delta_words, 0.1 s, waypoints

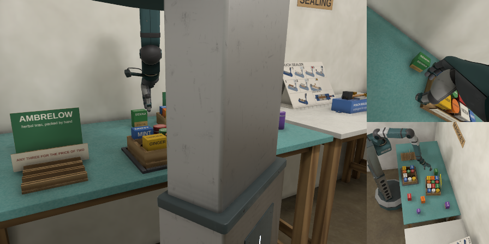R -144 208 1061, 4 100 -1, -21 1 98, 52, tips 15 13 124, 22 80 126, 4 80 126. Base. Camera 322, 0 25 97, 100 0 0

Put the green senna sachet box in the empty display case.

R left 55 down 1 away 99 tipaway 3 ccw 14 tipright 7 open 1t500499500i500500500m500500500 B500500500
